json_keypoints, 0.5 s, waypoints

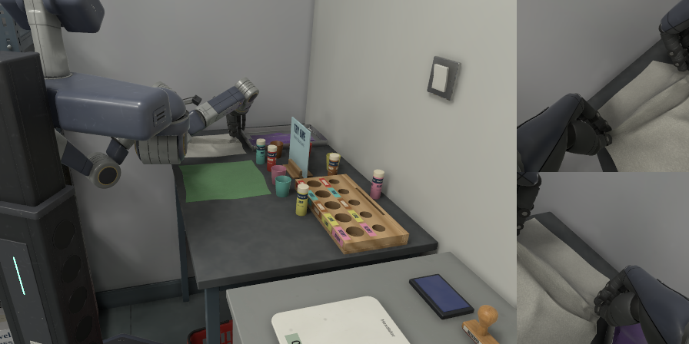R 692 -178 902, 9 2 -100, 82 56 9, 0, tips 15 41 124, 21 52 126, 4 50 125, -13 51 122, -28 53 109. L 598 -9 902, 13 -6 -99, -94 -34 -10, 0, tips 14 -37 125, 21 -51 126, 4 -51 126, -12 -47 122, -28 -49 109. Base. Camera -693 -637 1451, 87 22 -44, 26 -96 3
{"right": {"points": [681.1, -179.6, 1021.5, 683.9, -183.3, 901.2, 700.3, -172.0, 902.9], "thumb": [14.7, 41.4, 124.2], "index": [21.1, 51.7, 126.0], "middle": [4.1, 50.2, 124.7], "ring": [-12.9, 50.8, 121.6], "little": [-27.8, 53.3, 109.2]}, "left": {"points": [582.5, -2.2, 1020.7, 588.7, -12.3, 900.9, 607.4, -5.5, 902.9], "thumb": [13.9, -36.9, 125.4], "index": [20.5, -50.8, 125.7], "middle": [3.6, -51.4, 126.2], "ring": [-12.5, -47.0, 121.8], "little": [-28.1, -49.0, 108.8]}, "base": [0.0, 0.0, 0.000]}

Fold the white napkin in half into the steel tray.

{"right": {"points": [683.8, -179.4, 1013.9, 662.0, -199.8, 892.5, 719.4, -160.4, 895.6], "thumb": [14.8, 14.8, 124.4], "index": [21.1, 78.5, 125.0], "middle": [4.0, 79.7, 124.9], "ring": [-12.2, 78.4, 121.7], "little": [-28.0, 80.7, 109.4]}, "left": {"points": [582.0, -0.3, 1010.7, 588.1, -10.3, 890.9, 606.9, -3.6, 892.9], "thumb": [16.3, -54.4, 119.7], "index": [19.9, -42.0, 122.7], "middle": [4.1, -47.0, 124.0], "ring": [-12.5, -47.3, 121.5], "little": [-27.8, -49.8, 109.2]}}
